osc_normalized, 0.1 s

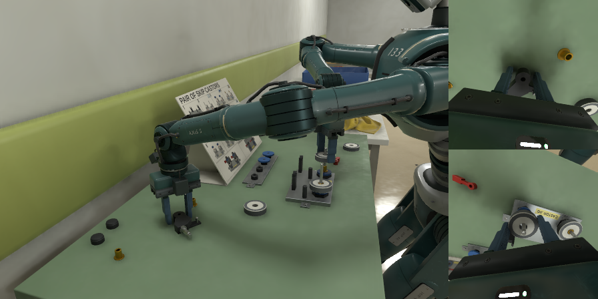R 266 -21 931, -1 0 -100, -50 86 0, 56. L 586 319 865, 1 0 -100, -66 -75 0, 43. Base. Camera 213 946 1290, 34 -88 -34, -94 -35 -4

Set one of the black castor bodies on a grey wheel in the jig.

[0.000, 0.000, -0.045, -0.006, -0.003, 0.000, 0.15, -0.001, -0.001, -0.002, -0.003, 0.003, 0.000, 0.95, 0.000, 0.000, 0.000]
